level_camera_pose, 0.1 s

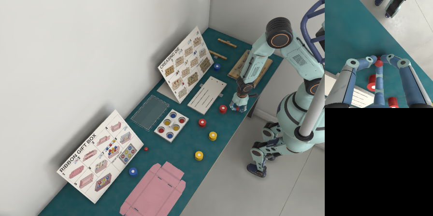R 351 1417 886, 0 100 0, -39 0 -92, 12, tips 0 -14 146, 13 6 146, -12 8 146. Base. Camera 1443, -7 84 54, 100 8 0
R588854472500600500461500408012t500500500i500500500m500500500 B500500500

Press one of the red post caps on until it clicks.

R590849474500600500455500411000t500520489i474488483m524484483
